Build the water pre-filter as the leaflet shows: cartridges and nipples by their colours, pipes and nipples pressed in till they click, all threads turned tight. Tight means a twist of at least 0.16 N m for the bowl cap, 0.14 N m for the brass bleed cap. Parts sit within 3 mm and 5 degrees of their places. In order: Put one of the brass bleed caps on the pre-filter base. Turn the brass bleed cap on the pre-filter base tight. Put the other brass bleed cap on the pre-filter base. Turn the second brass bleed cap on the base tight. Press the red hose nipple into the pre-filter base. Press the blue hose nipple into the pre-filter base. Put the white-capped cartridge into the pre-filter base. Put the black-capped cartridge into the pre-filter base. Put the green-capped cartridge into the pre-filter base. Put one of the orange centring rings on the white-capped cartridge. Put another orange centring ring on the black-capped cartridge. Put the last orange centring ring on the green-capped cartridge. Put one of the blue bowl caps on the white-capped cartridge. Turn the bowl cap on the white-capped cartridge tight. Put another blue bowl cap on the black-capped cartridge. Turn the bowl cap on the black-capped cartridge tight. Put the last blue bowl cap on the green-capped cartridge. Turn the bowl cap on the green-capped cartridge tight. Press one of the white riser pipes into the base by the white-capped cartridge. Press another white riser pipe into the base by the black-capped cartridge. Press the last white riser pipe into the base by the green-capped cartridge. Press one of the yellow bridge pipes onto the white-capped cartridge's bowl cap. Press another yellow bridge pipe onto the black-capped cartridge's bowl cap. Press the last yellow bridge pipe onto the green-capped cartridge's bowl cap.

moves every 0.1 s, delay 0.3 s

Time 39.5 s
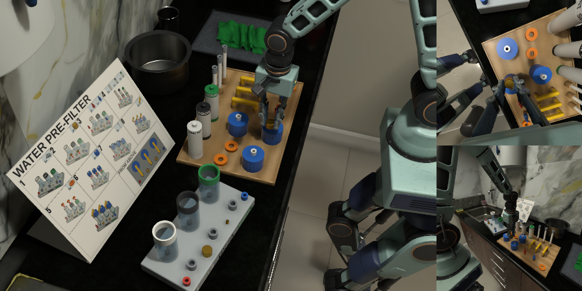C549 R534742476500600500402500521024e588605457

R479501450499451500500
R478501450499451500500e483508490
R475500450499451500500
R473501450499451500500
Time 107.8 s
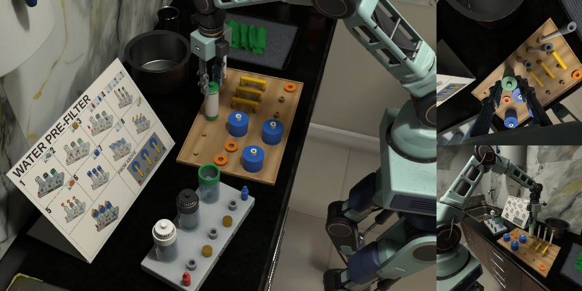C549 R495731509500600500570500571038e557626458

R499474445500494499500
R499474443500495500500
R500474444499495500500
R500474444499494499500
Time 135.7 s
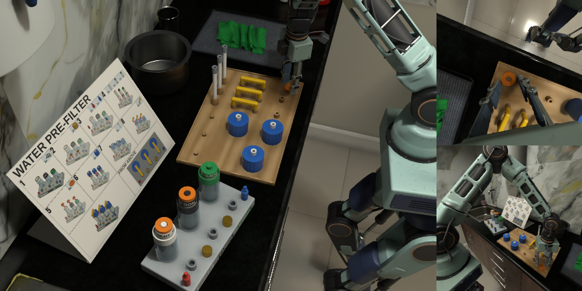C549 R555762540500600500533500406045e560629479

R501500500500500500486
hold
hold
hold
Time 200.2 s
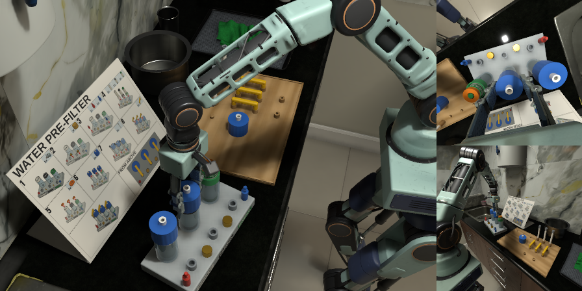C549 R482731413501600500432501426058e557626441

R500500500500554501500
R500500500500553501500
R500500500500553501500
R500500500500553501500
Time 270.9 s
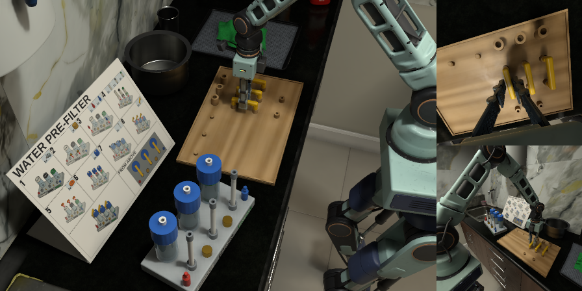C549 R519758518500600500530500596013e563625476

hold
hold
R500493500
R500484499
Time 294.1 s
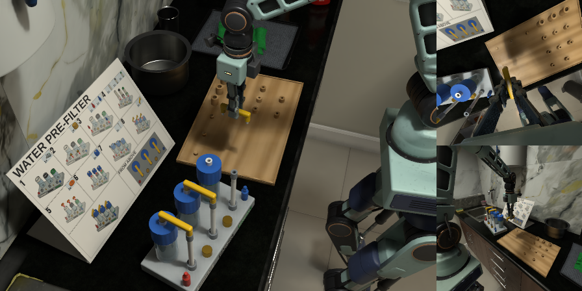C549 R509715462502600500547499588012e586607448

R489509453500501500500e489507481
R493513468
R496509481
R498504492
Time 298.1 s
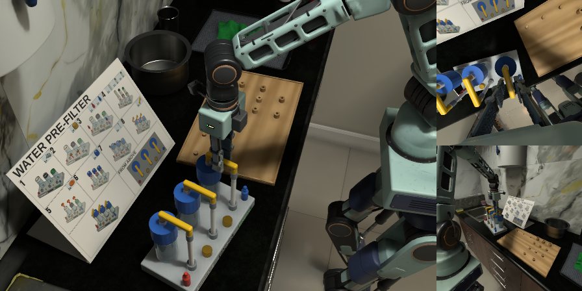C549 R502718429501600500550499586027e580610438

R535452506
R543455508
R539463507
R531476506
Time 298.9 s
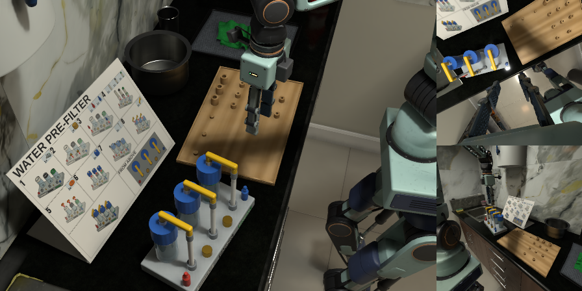C549 R524687434500600500550500586050e609600449

hold
hold
hold
hold
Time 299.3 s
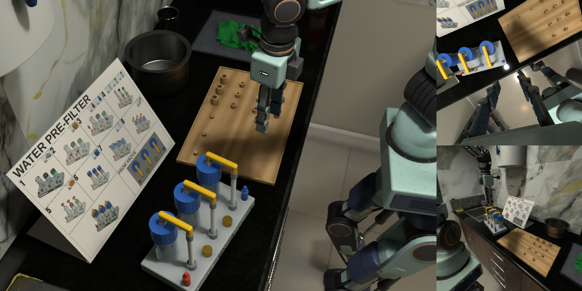C549 R526688434501600500550499586050e610600449

hold
hold
hold
hold
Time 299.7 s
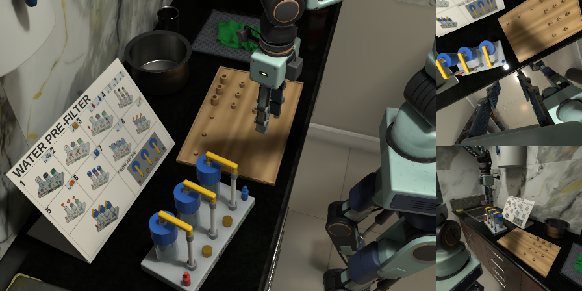C549 R526689434501600500550499586050e610600449

hold
hold
hold
hold
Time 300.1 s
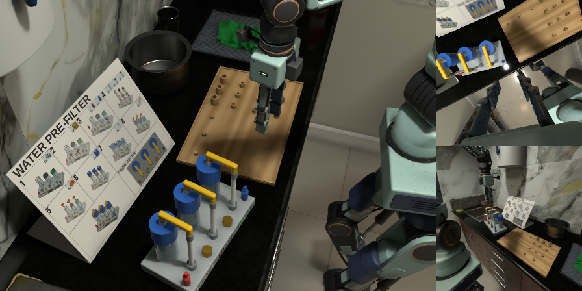C549 R526689434501600500550499586050e610600449

done
